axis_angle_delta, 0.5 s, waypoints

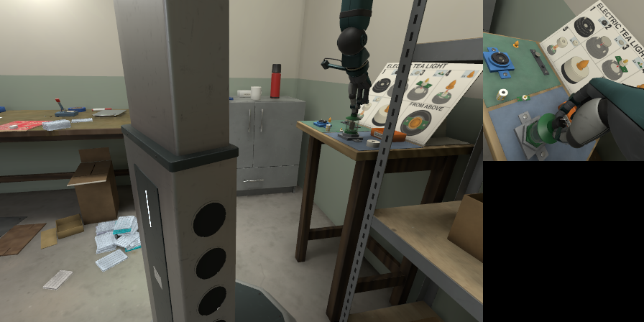R 565 2 903, 0 0 -100, 100 -3 0, 4, tips 9 33 124, 19 60 125, 6 45 78. Base. Camera -270 -431 1034, 58 73 -36, 79 -61 2

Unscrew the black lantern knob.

position: 0.0 0.0 0.0; gripper: 1.3; thumb: 0.4 -0.6 0.0; index: -0.2 0.6 0.0; middle: 0.0 0.0 0.0
base: 0.0 0.0 0.0
